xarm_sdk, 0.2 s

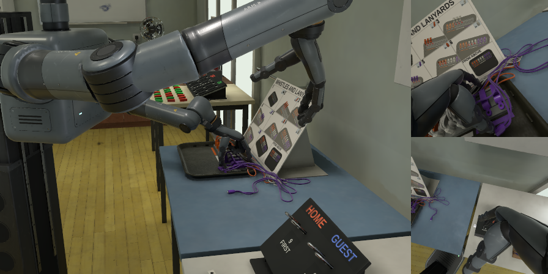R 589 -138 385, -62 24 -75, 78 15 -61, 96, tips 17 -13 122, 29 106 123, 6 107 125, -18 107 121. L 436 428 32, 12 -7 -99, -91 -41 -8, 58, tips 17 5 124, 28 -95 125, 6 -44 75, -13 -40 66. Base. Camera 597 -975 558, -18 94 -30, 98 18 -1
right.set_servo_cartesian([588.9, -137.8, 385.0, -140.8, -16.0, 87.9])
right.set_gripper_position(850)
right.move_thumb(16.8, -12.7, 121.9)
right.move_index(29.1, 106.0, 123.5)
right.move_middle(5.6, 106.9, 124.6)
right.move_ring(-18.0, 106.8, 121.1)
left.set_servo_cartesian([436.2, 427.8, 32.5, -175.3, -6.3, -66.0])
left.set_gripper_position(510)
left.move_thumb(16.8, 4.5, 123.6)
left.move_index(28.0, -95.3, 125.3)
left.move_middle(5.6, -43.9, 75.1)
left.move_ring(-13.1, -39.9, 66.5)
base.move(0.0, 0.0, 0.0)

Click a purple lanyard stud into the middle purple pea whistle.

right.set_servo_cartesian([589.0, -137.5, 384.8, -140.8, -16.0, 87.9])
right.move_thumb(16.8, -12.6, 122.0)
right.move_index(29.1, 105.9, 123.5)
left.set_servo_cartesian([436.9, 428.7, 36.7, -169.3, -6.8, -66.7])
left.set_gripper_position(526)
left.move_thumb(16.8, 5.7, 123.8)
left.move_index(27.9, -95.6, 125.2)
left.move_middle(5.6, -44.0, 74.6)
left.move_ring(-13.3, -40.0, 66.0)
